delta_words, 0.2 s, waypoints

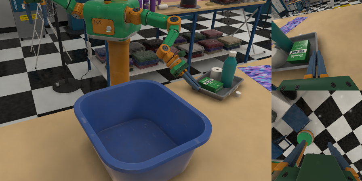R -488 315 1180, 0 100 0, -95 0 31, 80. L 282 528 903, 66 55 -51, -68 15 -72, 3. Camera 553, 0 52 86, 100 -1 0

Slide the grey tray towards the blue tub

R right 0 tipaway 0 L left 14 up 1 near 11 tipaway 0 close 3
